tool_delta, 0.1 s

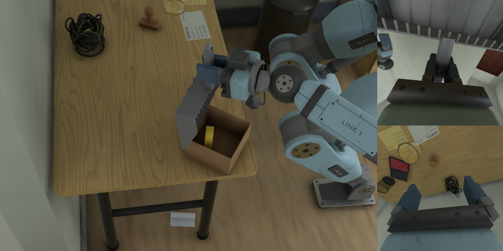R -31 712 1045, 0 100 0, 1 0 -100, 94. L 70 737 679, -90 20 39, -40 0 -92, 20. Camera 1011, 4 81 58, 100 -5 0

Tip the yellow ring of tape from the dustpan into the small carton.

R500500500 L501501497500498500493
